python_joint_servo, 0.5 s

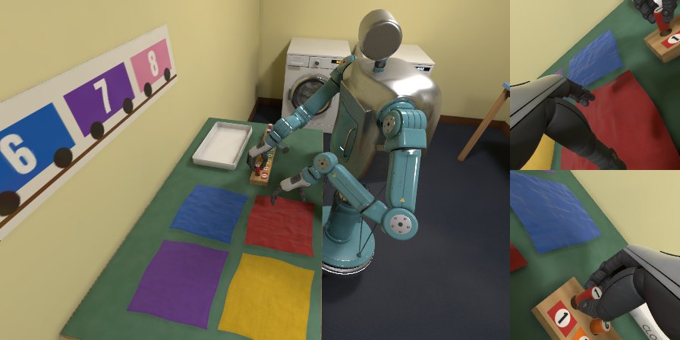R joints 48 -1 -56 92 2 -94 57, 510 35 73, 0 0 -100, 100 0 0, 16, tips 15 29 125, 21 59 126, 4 60 126. L joints 13 47 -24 138 21 -87 47, 402 243 83, 0 0 -100, -100 0 0, 96, tips 15 12 123, 21 -106 124, 4 -106 125. Torso joints 287. Base. Camera 576 897 818, -5 -75 -66, -100 6 1
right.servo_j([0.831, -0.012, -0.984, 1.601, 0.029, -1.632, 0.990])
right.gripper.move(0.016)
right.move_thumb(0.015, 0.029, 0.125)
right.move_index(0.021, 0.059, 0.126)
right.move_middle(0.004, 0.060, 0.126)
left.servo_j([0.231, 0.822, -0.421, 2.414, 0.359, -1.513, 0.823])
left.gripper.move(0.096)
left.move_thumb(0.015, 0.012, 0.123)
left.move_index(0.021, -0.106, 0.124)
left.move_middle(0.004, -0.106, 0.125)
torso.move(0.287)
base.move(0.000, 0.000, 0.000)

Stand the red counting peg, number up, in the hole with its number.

right.servo_j([0.823, -0.007, -0.986, 1.599, 0.027, -1.621, 0.992])
right.gripper.move(0.001)
right.move_thumb(0.016, 0.036, 0.123)
right.move_index(0.021, 0.056, 0.125)
right.move_middle(0.004, 0.057, 0.125)
